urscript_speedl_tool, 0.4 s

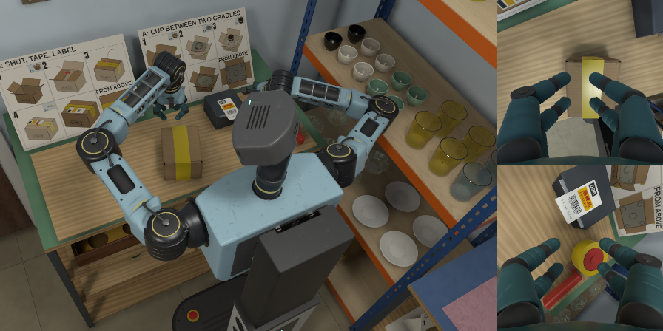R 160 1094 1066, -20 86 46, -2 -48 88, 46, tips 19 -32 131, 19 31 131, -19 31 131, -19 -31 131. L -119 1064 966, -2 99 15, 99 0 16, 22, tips 18 18 131, 19 -19 132, -19 -20 131, -19 21 131. Base. Camera 1278, 10 80 59, 99 -12 0

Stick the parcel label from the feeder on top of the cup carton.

speedl(in_tool([0.074, -0.026, 0.022, -0.45, 0.08, -0.59]), a=5) # right
rq_move(149) # right
set_thumb([0.000, 0.000, 0.000]) # right
set_index([0.000, 0.000, 0.000]) # right
set_middle([0.000, 0.000, 0.000]) # right
set_ring([0.000, 0.000, 0.000]) # right
speedl(in_tool([0.000, -0.001, 0.000, 0.00, 0.00, 0.00]), a=5) # left
rq_move(215) # left
set_thumb([0.000, -0.001, -0.001]) # left
set_index([0.000, 0.005, 0.000]) # left
set_middle([0.000, 0.001, 0.000]) # left
set_ring([0.000, -0.001, 0.000]) # left
set_base([0.000, 0.000, 0.000])
